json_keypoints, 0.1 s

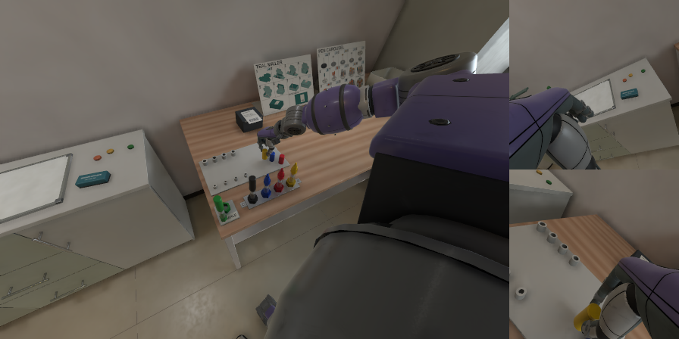R 436 -450 83, 0 0 -100, 100 -5 1, 8, tips 15 30 124, 15 64 126, 7 44 67, -10 41 59. L 447 264 445, 0 0 -100, -100 0 0, 96, tips 15 12 123, 21 -106 124, 4 -106 125, -13 -107 122. Base. Head -45 50. Camera 102 -54 579, 45 -45 -77, -71 -71 0
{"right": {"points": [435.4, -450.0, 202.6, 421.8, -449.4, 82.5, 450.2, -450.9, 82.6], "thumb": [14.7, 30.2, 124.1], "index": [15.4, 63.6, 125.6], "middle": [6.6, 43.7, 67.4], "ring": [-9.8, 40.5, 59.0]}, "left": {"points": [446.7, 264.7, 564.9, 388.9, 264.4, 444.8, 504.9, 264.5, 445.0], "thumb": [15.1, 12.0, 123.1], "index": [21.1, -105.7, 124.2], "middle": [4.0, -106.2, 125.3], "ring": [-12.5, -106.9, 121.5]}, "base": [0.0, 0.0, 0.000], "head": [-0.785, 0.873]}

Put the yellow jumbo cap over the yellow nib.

{"right": {"points": [400.3, -449.7, 235.3, 391.2, -449.8, 115.2, 411.2, -450.8, 115.4], "thumb": [15.5, 42.5, 120.9], "index": [17.1, 51.3, 122.2], "middle": [6.6, 43.7, 65.3], "ring": [-9.9, 41.6, 56.9]}, "left": {"points": [446.4, 264.7, 564.9, 388.6, 264.5, 444.8, 504.6, 264.5, 445.0]}}
